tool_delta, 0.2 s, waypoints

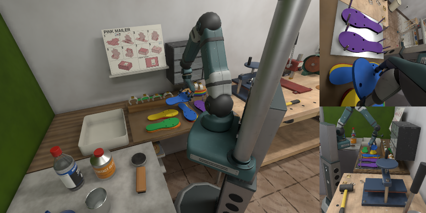R 142 540 950, -50 87 0, 76 43 -49, 56, tips 15 -1 125, 15 94 126, 7 45 63. Base. Camera 1581, -3 54 84, 100 6 0

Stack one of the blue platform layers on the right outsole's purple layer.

R530524455512501472485t500507501i501494501m500500500 B500500500
